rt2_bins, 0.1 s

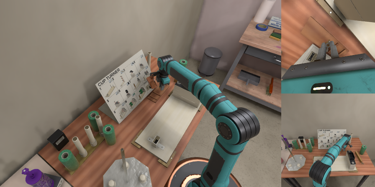R 484 -484 54, 0 0 -100, -61 79 0, 15. Base. Camera 383 360 948, 19 -63 -76, -95 -31 2

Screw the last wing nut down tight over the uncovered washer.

0 120 130 148 128 128 142 255 128 128 128
